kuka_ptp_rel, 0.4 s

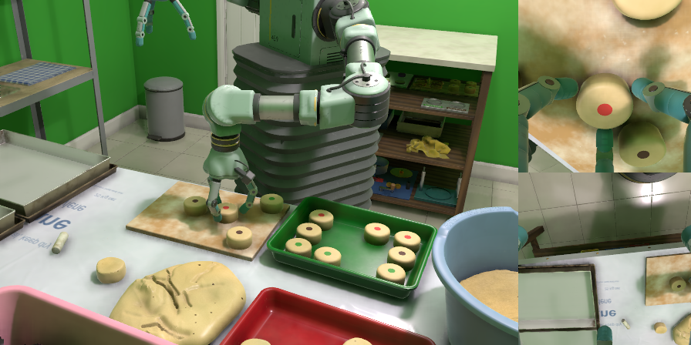R joints 111 21 -83 97 -113 126 125, 450 -55 333, 0 0 -100, 0 100 0, 142, tips 0 -82 147, 71 41 147, -71 41 147. L joints 67 58 -75 98 -136 105 38, 483 361 38, 0 0 -100, 84 54 0, 57, tips 0 37 146, 31 -18 146, -32 -18 146. Torso joints 333. Base. Camera 963 1281 649, -47 -76 -45, -86 52 2

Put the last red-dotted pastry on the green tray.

R: PTP_REL {A1 -0.01, A2 -0.04, A3 -0.04, A4 -0.10, A5 -0.01, A6 -0.01, A7 -0.07}
L: PTP_REL {A1 -0.27, A2 -0.13, A3 -0.02, A4 -0.25, A5 -0.02, A6 -0.34, A7 0.04}
L: GRIP(31.4)
L: SET_thumb({thumb_x 0.0, thumb_y -4.1, thumb_z -1.4})
L: SET_index({index_x -5.9, index_y 3.3, index_z -2.3})
L: SET_middle({middle_x 5.9, middle_y 3.1, middle_z -2.3})
